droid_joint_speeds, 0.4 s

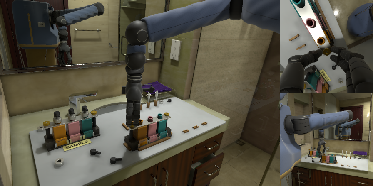R joints 106 41 -116 113 -71 5 20, 704 -219 950, 0 0 -100, -77 64 0, 24, tips 0 -24 176, 15 23 178, -15 23 178. Torso joints 733. Base. Camera 192 242 1348, 67 -65 -37, -68 -73 6

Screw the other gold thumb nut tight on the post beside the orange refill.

[0.09, -0.03, -0.11, 0.01, 0.08, 0.04, -1.59, 0.83, 0.000, 0.000, -0.001, 0.000, 0.001, -0.001, 0.000, -0.001, 0.000, 0.000, 0.000, 0.000, 0.000]
